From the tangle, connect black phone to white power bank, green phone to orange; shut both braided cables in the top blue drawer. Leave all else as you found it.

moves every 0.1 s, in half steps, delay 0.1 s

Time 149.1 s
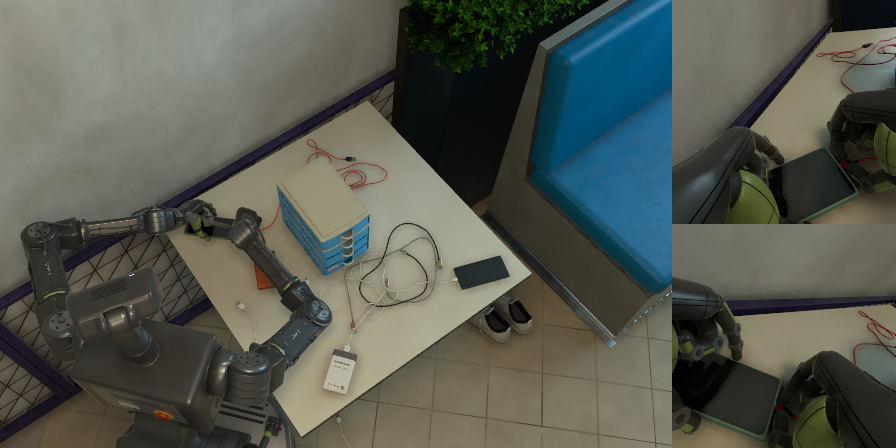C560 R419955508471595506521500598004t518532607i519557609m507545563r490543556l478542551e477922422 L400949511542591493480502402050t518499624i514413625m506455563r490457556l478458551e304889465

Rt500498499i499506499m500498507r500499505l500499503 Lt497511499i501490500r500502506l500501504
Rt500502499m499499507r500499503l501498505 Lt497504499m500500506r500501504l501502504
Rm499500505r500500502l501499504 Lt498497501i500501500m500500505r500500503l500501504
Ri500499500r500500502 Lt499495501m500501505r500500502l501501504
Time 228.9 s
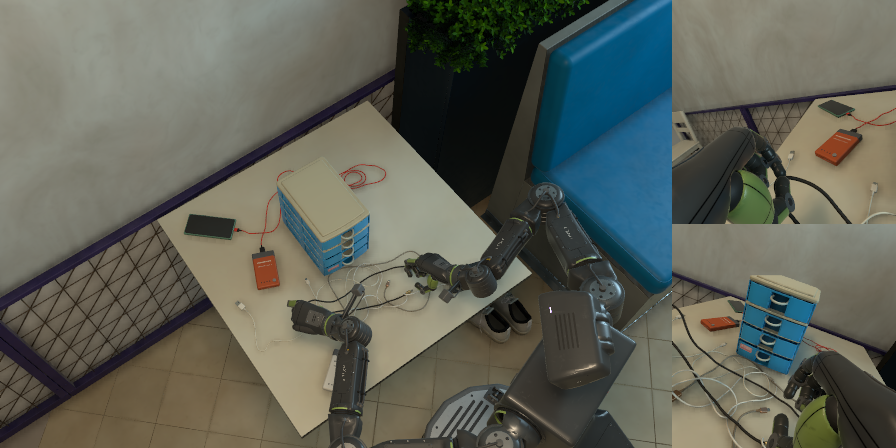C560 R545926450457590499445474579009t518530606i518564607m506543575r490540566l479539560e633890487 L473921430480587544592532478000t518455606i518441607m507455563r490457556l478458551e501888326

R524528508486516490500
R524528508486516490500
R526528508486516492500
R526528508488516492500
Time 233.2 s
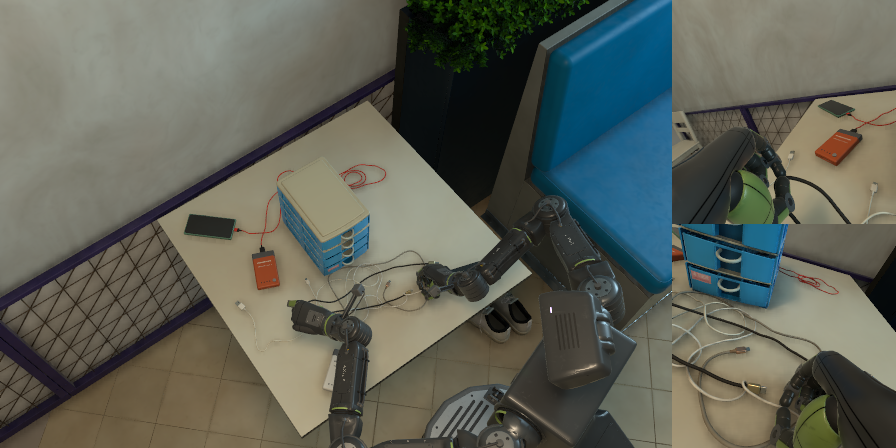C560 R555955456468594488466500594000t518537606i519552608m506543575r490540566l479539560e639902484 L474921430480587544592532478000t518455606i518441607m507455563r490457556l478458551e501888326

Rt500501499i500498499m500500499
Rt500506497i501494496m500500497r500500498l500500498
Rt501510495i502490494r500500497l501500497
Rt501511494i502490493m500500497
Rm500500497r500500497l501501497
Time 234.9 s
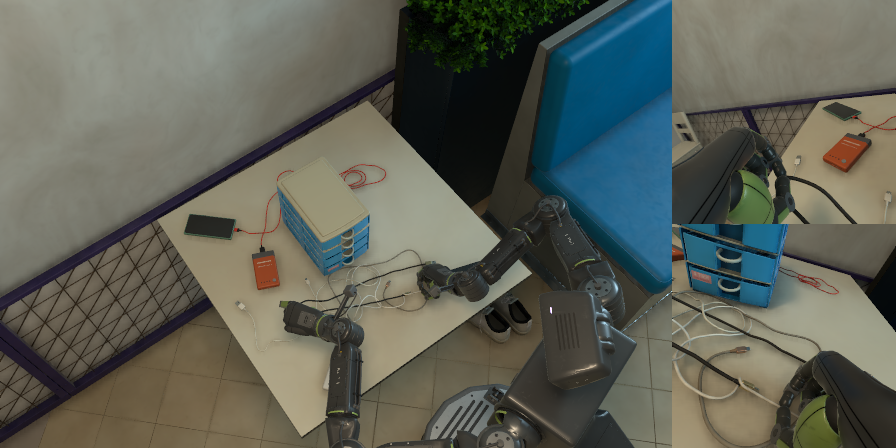C560 R555955456468594488466500594000t518538606i519550607m506545563r490541557l478541551e639902484 L469918428480588544592532478000t518455606i519441607m507455563r490457556l478458551e500886324

L480484490
Rr500501499 L480484490
L480484490
L486488492
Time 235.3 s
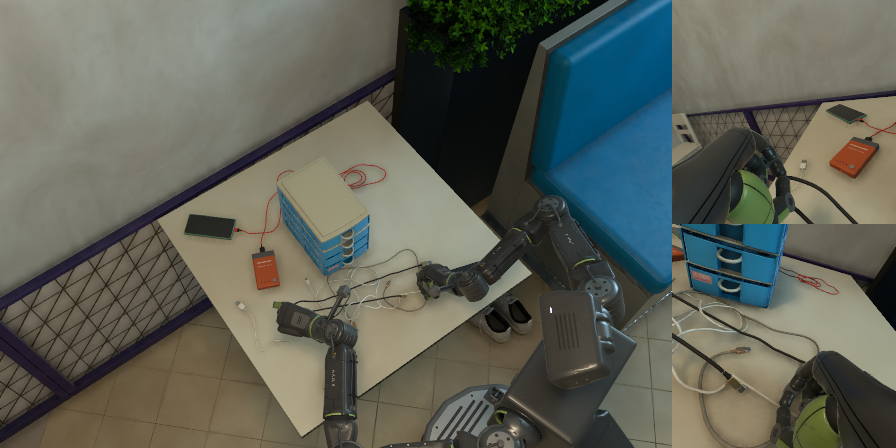C560 R555955456468594488466500594000t518538606i519550607m506545563r490542556l478542551e639902484 L465916427481588544592532478000t518455606i519441607m507455563r490457556l478458551e500885323

Rt501511494 Li501509495
hold
hold
L502498500
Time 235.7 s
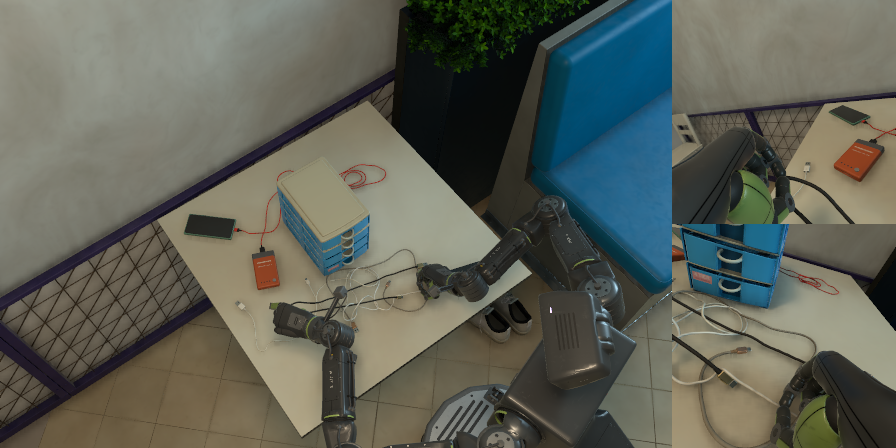C560 R555955456468594488466500594000t518538606i519550607m506545563r490543556l478541551e639902484 L463915426480587544592532478000t518455606i518441608m507455563r490457556l478458551e500885322

hold
hold
L504500502
hold
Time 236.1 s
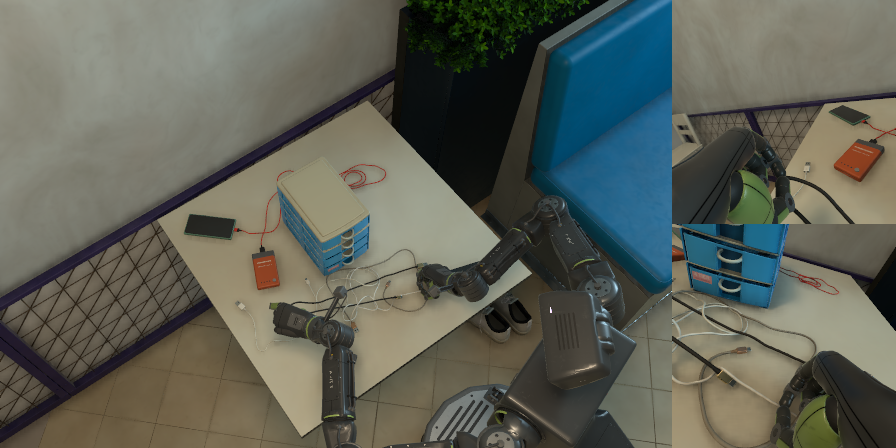C560 R555955456468594488466500594000t518538606i519550607m506545563r490543556l478541551e639902484 L463915426480587544592532478000t518455606i518441608m507455563r490457556l478458551e500885322

hold
hold
hold
hold
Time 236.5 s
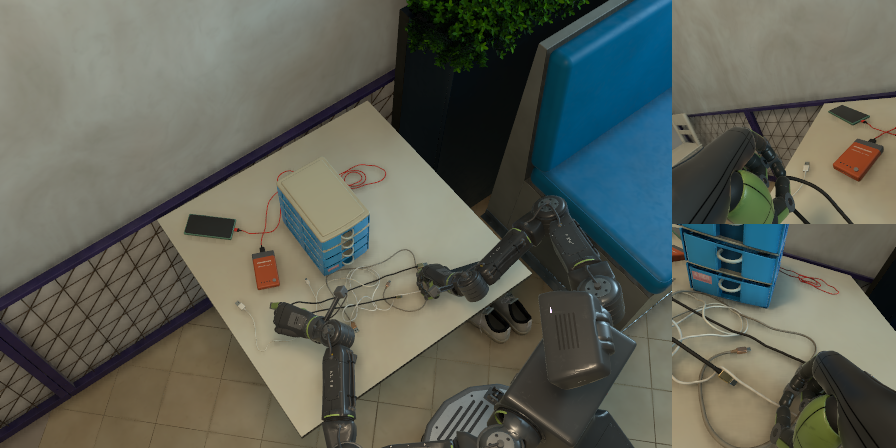C560 R555955456468594488466500594000t518538606i519550607m506545563r490543556l478541551e639902484 L463915426480587544592532478000t518455606i518441608m507455563r490457556l478458551e500885322

hold
hold
L494490496
L484482490
L480478488
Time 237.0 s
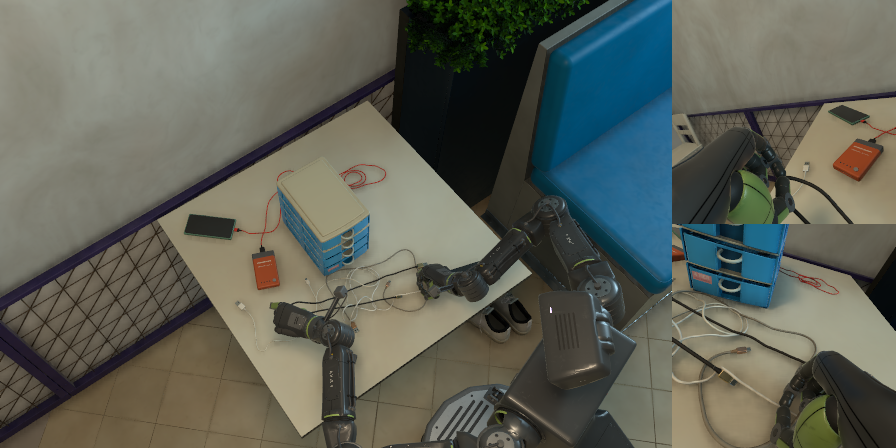C560 R555955456468594488466500594000t518538606i519550607m506545563r490543556l478541551e639902484 L463915426480587544592532478000t518455606i518441608m507455563r490457556l478458551e500885322

L480478486
L480478488
L480478488
L480480488e500486492
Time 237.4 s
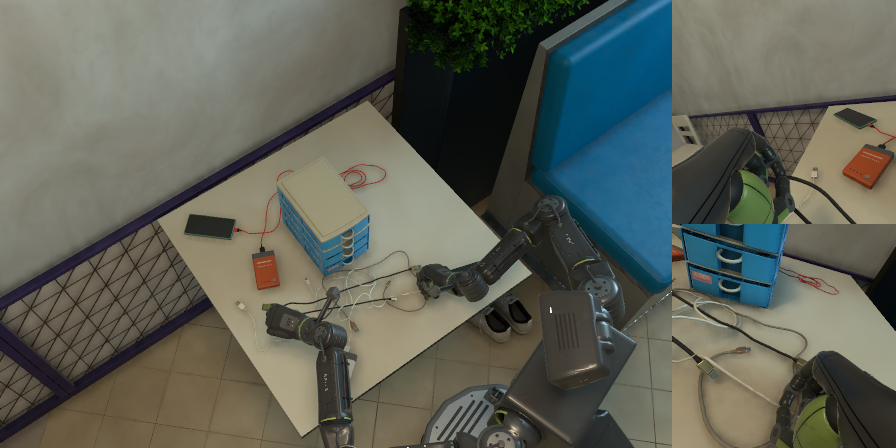C560 R555955456468594488466500594000t518538606i519550607m506545563r490543556l478541551e639902484 L458911424480587544592532478000t518455606i518441608m507455563r490457556l478458551e500883320

L482482488e500486492
L490486494
Li502510495
hold
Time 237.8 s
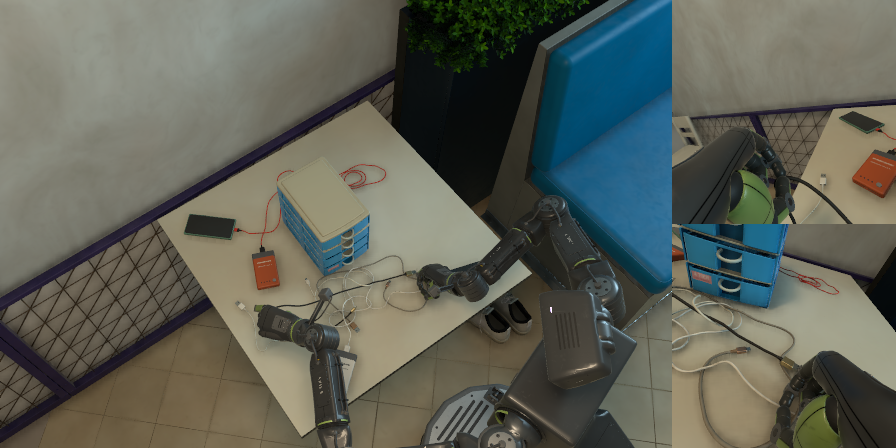C560 R555955456468594488466500594000t518538606i519550607m506545563r490543556l478541551e639901484 L454908422480587544592532478000t518455606i518441608m507455563r490457556l478458551e500880319

hold
hold
hold
hold
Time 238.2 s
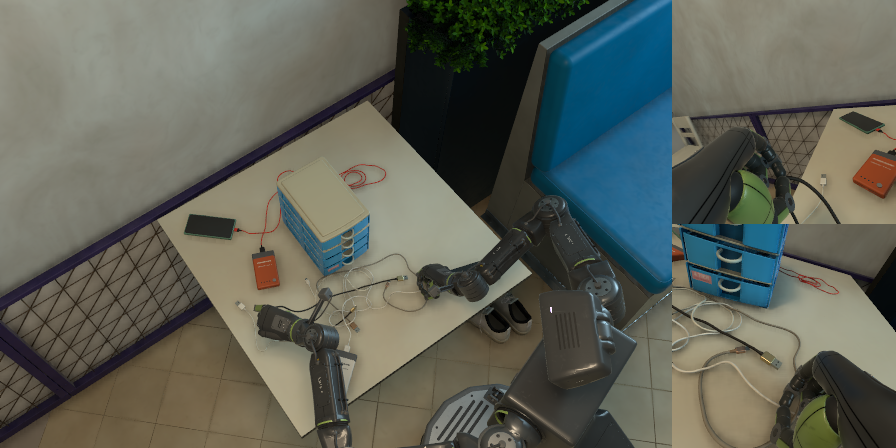C560 R555955456468594488466500594000t518538606i519550607m506545563r490543556l478541551e639901484 L454907422480587544592532478000t518455606i518441608m507455563r490457556l478458551e500880319

hold
hold
hold
L496482488498506510500
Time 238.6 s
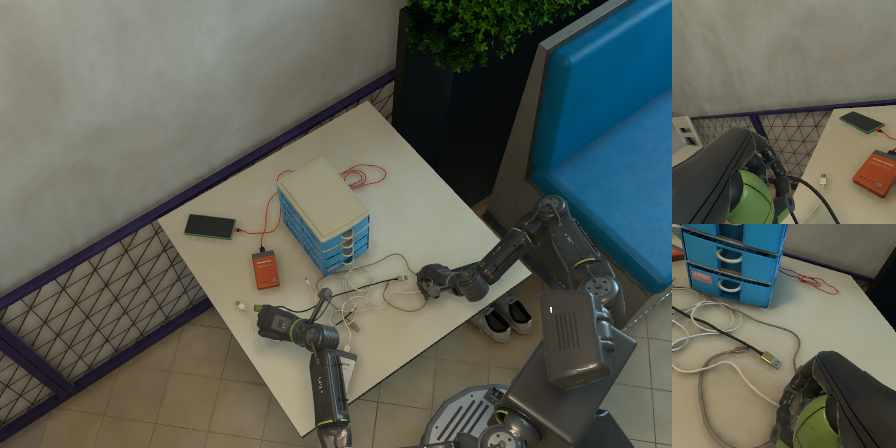C560 R555955456468594488466500594000t518538606i519550607m506545563r490543556l478541551e639901484 L454907422480587544592532478000t518455606i518441608m507455563r490457556l478458551e500880319

L488464478498512520500
L484456472500516524500
L484458472500516524500
L484458472500516524500
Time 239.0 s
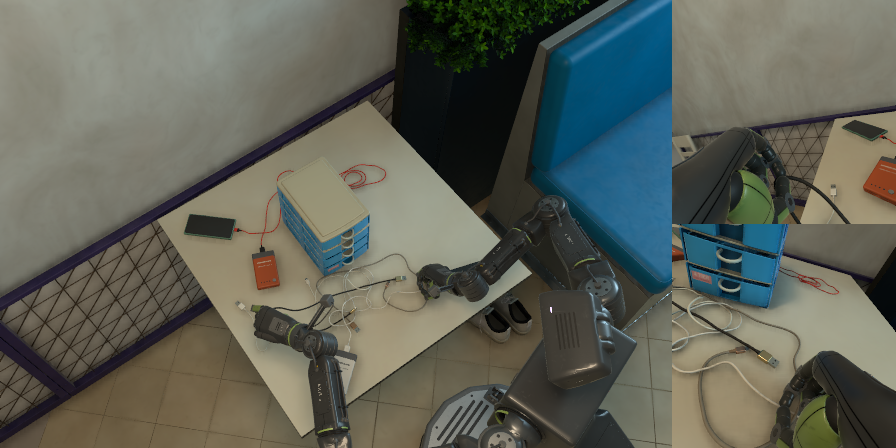C560 R555955456468594488466500594000t518538606i519550607m506545563r490543556l478541551e639901484 L452902418474585545586542471000t518455606i518441608m507455563r490457556l478458551e501879313

L486458474500516526500
L486458474500516526500
L486458474500516524500
L484458472500516524500
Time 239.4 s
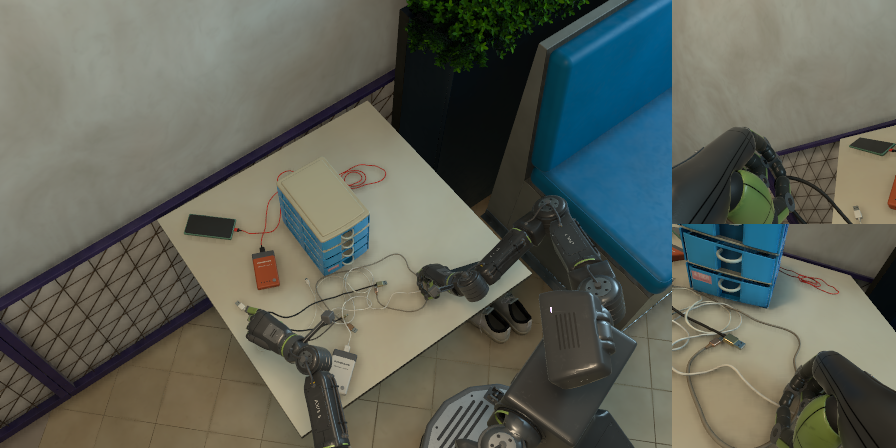C560 R555955456468594488466500594000t518538606i519550607m506545563r490543556l478541551e639901484 L448893412464579549573557462000t518455606i518441608m507455563r490457556l478458551e502878305

L484458472500516524500
L484458472500516524500
L486462476500516522500
L492476484500510514500
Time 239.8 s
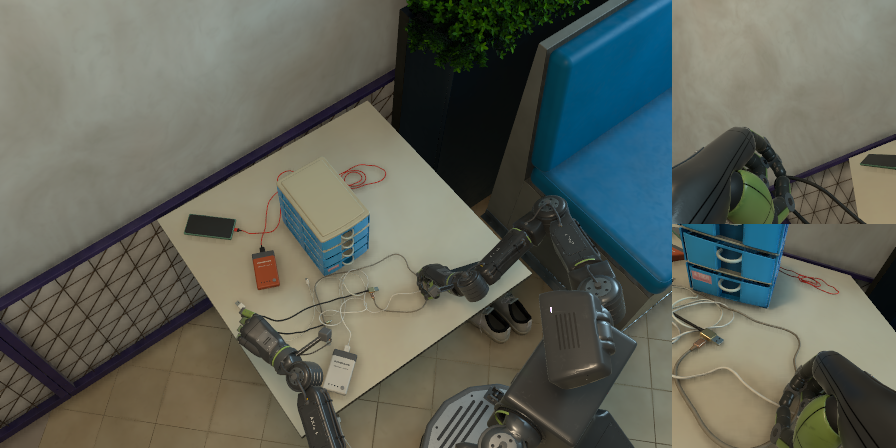C560 R555955456468594488466500594000t518538606i519550607m506545563r490543556l478541551e639901484 L443884407456572554556569454000t518455606i518441608m507455563r490457556l478458551e505876298

L498488494
hold
hold
hold
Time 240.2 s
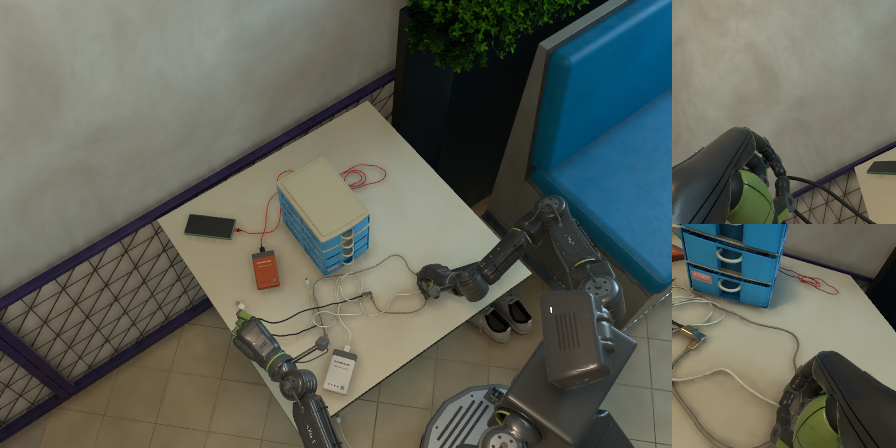C560 R555955456468594488466500594000t518538606i519550607m506545563r490543556l478541551e639901484 L442881404454569556550572452000t518455606i518441608m507455563r490457556l478458551e505875296

hold
hold
hold
hold
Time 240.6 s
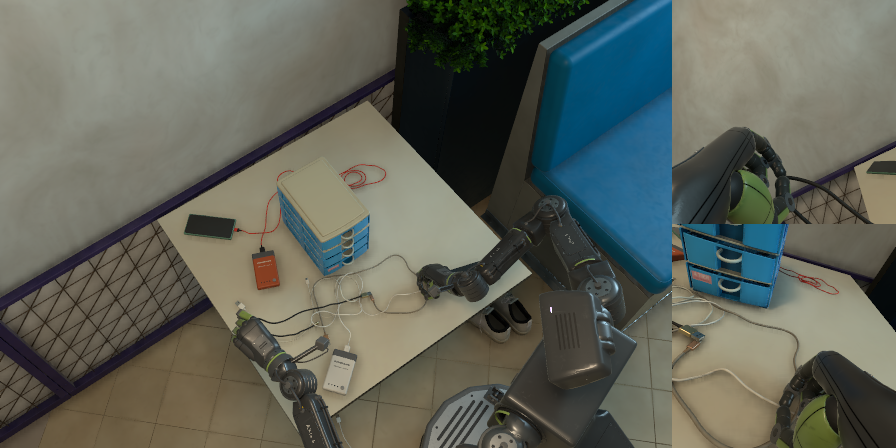C560 R555955456468594488466500594000t518538606i519550607m506545563r490543556l478541551e639901484 L442881405454569556550572452000t518455606i518441608m507455563r490457556l478458551e505876296

hold
hold
L502496500
L498482496502500502500
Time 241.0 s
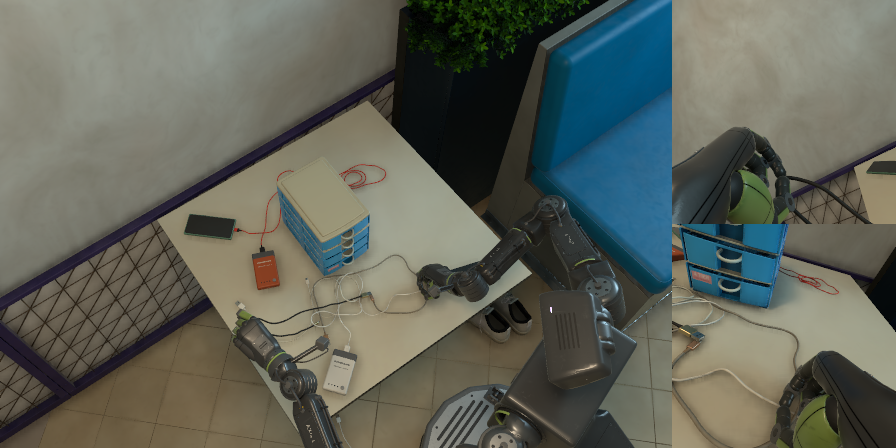C560 R555955456468594488466500594000t518538606i519550607m506545563r490543556l478541551e639901484 L442881405454569556550572452000t518455606i518441608m507455563r490457556l478458551e505876296

L494466492504500506500
L492458490504498508500
L492458490502498506500
L492458488502500506500
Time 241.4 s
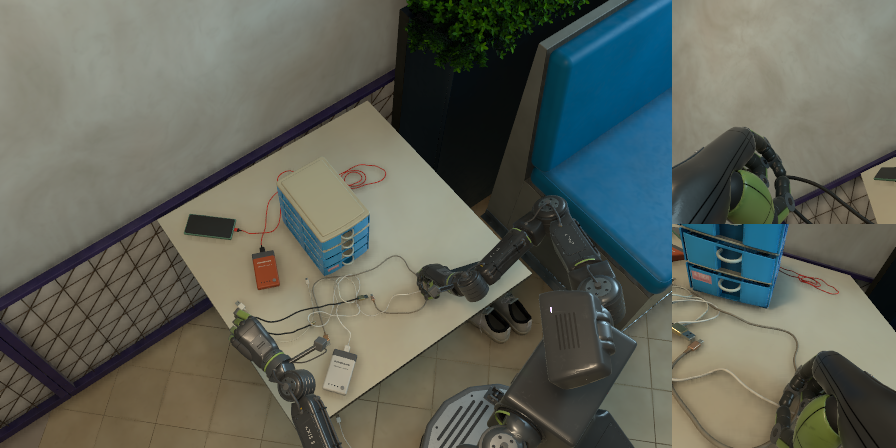C560 R555955456468594488466500594000t518538606i519550607m506545563r490543556l478541551e639901484 L440876403452567557548575453000t518455606i518441608m507455563r490457556l478458551e505875296

L494460488504500508500e504482494
L494460490504500508500e502488496
L494458490504500506500e502488498
L492458490504500506500
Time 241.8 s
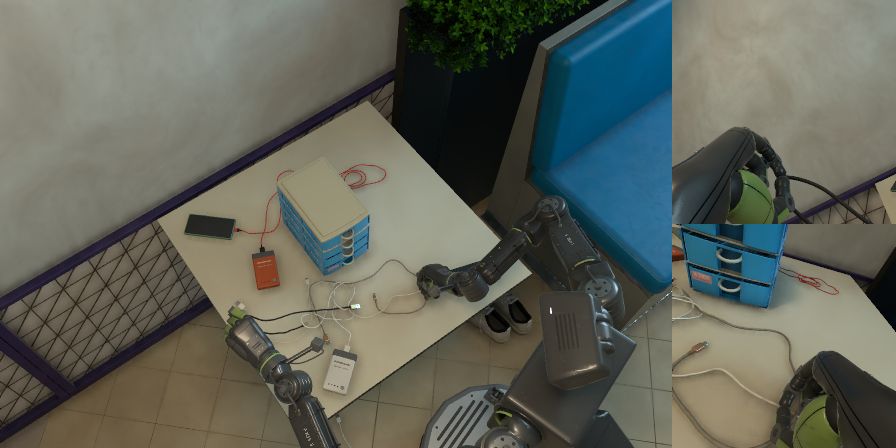C560 R555955456468594488466500594000t518538606i519550607m507545563r490543556l478541551e639902484 L438868401448563558544578455000t518455606i518441608m507455563r490457556l478458551e506872295

L492460490504498506500
L492460490502498508500
L494462490502500508500
L498474494502500504500
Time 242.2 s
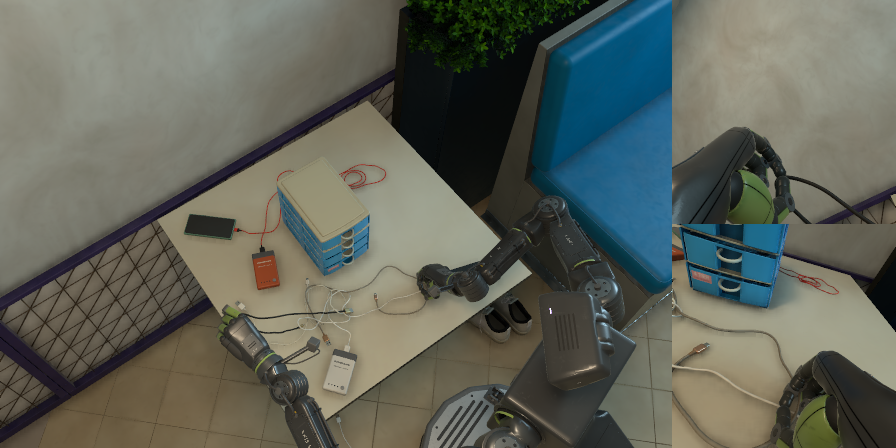C560 R555955456468594488466500594000t518538606i519550607m507545563r490543556l478541551e639902484 L436860399445559559541581457000t518455606i518441608m507455563r490457556l478458551e506869294

hold
hold
L502496500
hold
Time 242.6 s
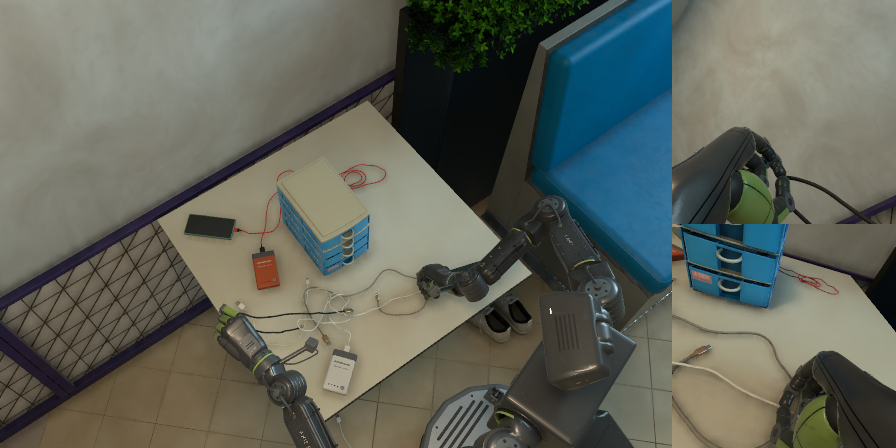C560 R555955456468594488466500594000t518538606i519550607m506545563r490543556l478541551e639902484 L435857398444557560539582458000t518455606i518441608m507455563r490457556l478458551e506869294

hold
hold
hold
L504496502
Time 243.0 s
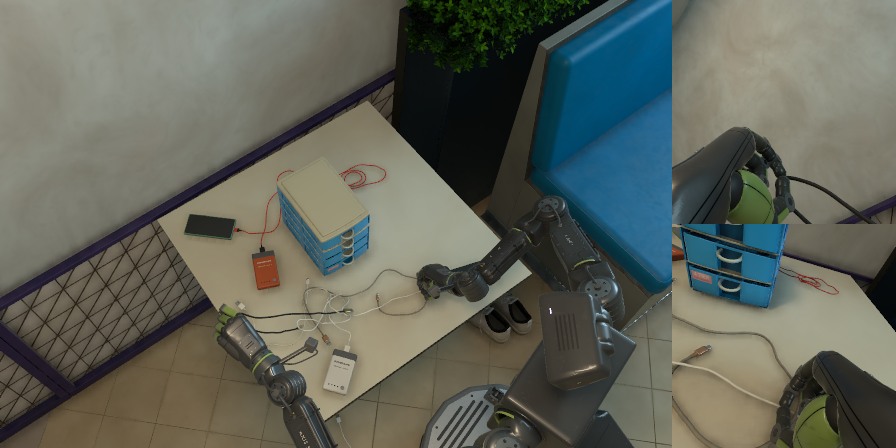C560 R555955456468594488466500594000t518538606i519550607m507545563r490543556l478541551e639902484 L435857398444557560539582458000t518455606i518441608m507455563r490457556l478458551e506868294

hold
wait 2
R502498500t501510495i502492495m500499501r500500501
R500496498t500505498i500498498m500498504r500499504l500499501
Rt500495501i499510500m500500506r500498508l501498506
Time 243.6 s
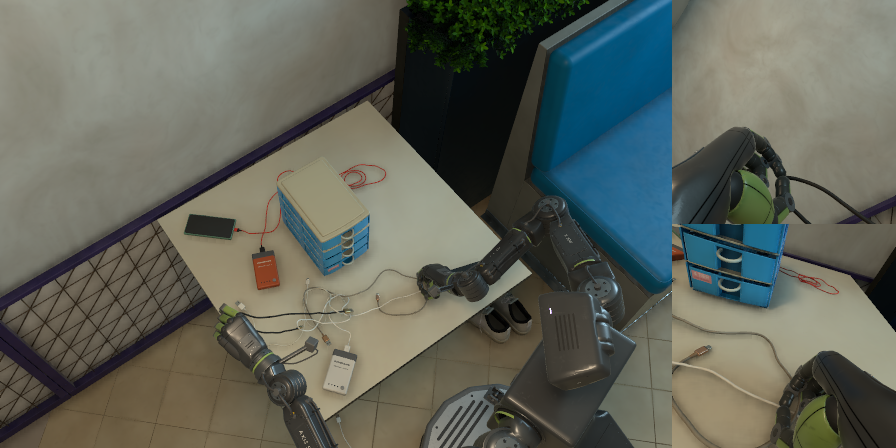C560 R555955456468594488466500594000t518538606i519550607m507545563r490543556l478541551e639902484 L435856398444557560539582458000t518455606i518441608m507455563r490457556l478458551e506868294

Rt499491501i498514501m500499507r500498505l500498505
Rt499490501i498514500
Ri499507500m500500502r500500502l500500502
Rt500496500m500500504
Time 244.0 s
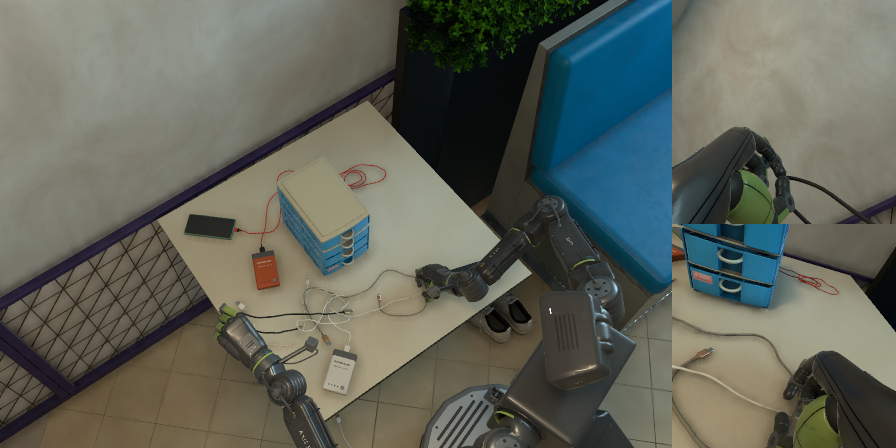C560 R554955456468594488466500594008t517531606i518564608m507543570r490540562l478539556e639902484 L435856398444557560539582458000t518455606i518441608m507455563r490457556l478458551e506868294

Rr500500502l501500502
Rt500499500r500500502l501500502
R502496500t501504499i501496499m499500500r500500501
R502480500t501509497i501492497m500500497r500500498l500501498e498484504
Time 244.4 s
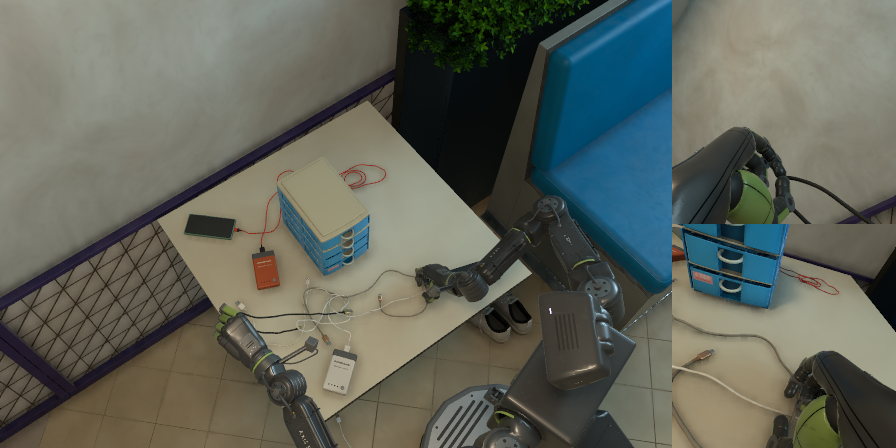C560 R554955456468594488466500594010t517529606i518565607m507543574r490540565l479539559e639902484 L435856398444557560539582458000t518455606i518441608m507455563r490457556l478458551e506868294

R502462500t501511496i502490496l500500497 L504500500
R500450500502498500500t499498501i499502501m500500502r500500501l500500501 L510514504
R494446500504494500500i499506503m500500502l500500502 L516534508
R480456496506484498500m500500502l500500502 L520542510
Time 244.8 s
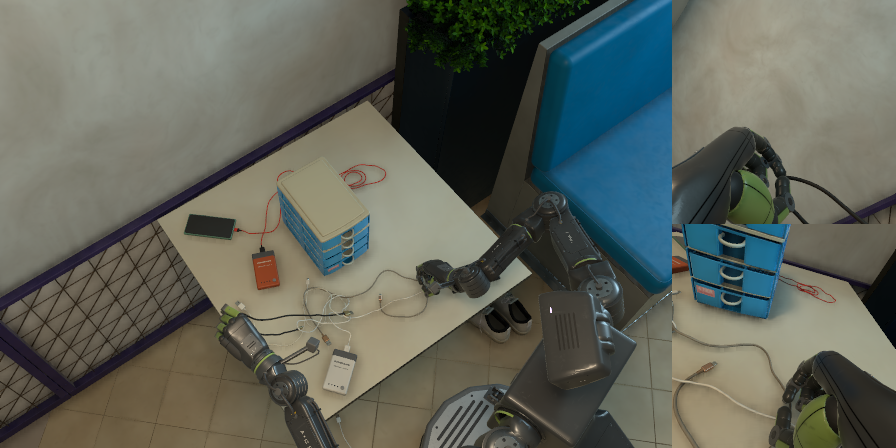C560 R554947455468594489465499594001t518535604i518559606m506543573r490540564l479539558e638898485 L436859399444557560539582458000t518455606i518441608m507455563r490457556l478458551e506869294

R464470494510474496500m500500501l500500501 L520544510
R456480492512468496500 L518544510
R456484490514466496500e470476500 L518542510
R456482492514466498500t501499500 L520542510
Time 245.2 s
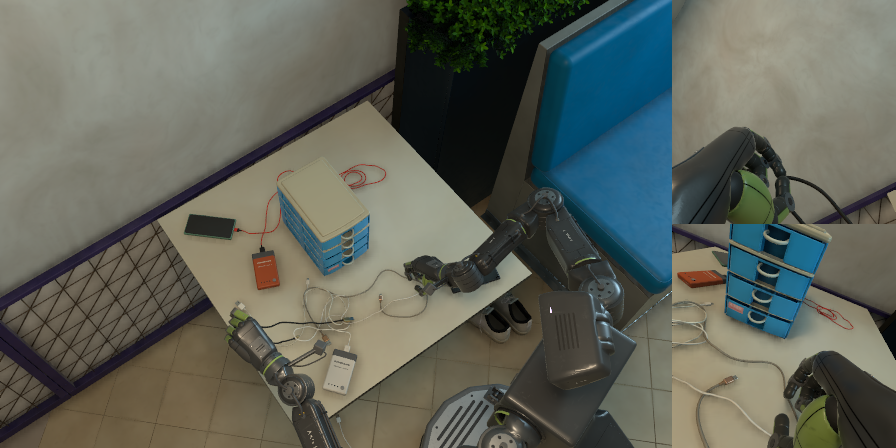C560 R547942454472596490450495587008t517530606i518564608m506543574r490541566l479539559e634894486 L439868400444557560539582458000t518455606i518441608m507455563r490457556l478458551e506875293

R456482492512466498500 L520542510
R456482492512466496500 L522544510
R456482492514466496500 L520540510
R456482490514466498500 L512524506
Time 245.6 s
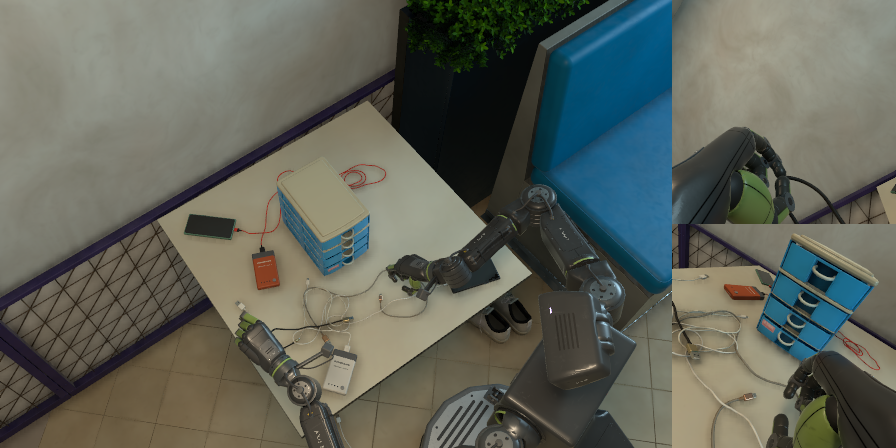C560 R538939453478597493430489570009t518530606i518564608m506543574r490541566l479539559e628890485 L443877402444557560539582458000t518455606i518441608m507455563r490457556l478458551e507882293

R458484490512466498500
R456482490512466498500
R456482492514468498500e468472492
R456482492514468496500e466474490
